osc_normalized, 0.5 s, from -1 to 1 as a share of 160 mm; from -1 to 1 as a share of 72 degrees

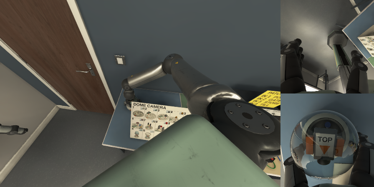R 536 -213 36, 19 -15 -97, -53 -85 3, 112, tips 0 -68 145, 23 78 145, 0 62 146, -23 79 145. L 380 302 466, 0 0 -100, 0 -100 0, 126, tips 0 76 145, 23 -74 147, 0 -74 147, -23 -74 147. Base. Camera 117 -37 756, 53 -32 -78, -52 -86 0

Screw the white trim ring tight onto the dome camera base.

[0.080, 0.049, -0.004, 0.002, -0.012, -0.659, -0.54, 0.000, 0.000, 0.000, 0.000, 0.000, 0.000, 0.000, 0.000, 0.000, 0.000, 0.000, 0.000, 0.000, 0.002, 0.000, 0.000, 0.000, 0.000, -1.00, 0.000, 0.000, 0.000, 0.000, 0.000, 0.000, 0.000, 0.000, 0.000, 0.000, 0.000, 0.000, 0.000, 0.000, 0.000]
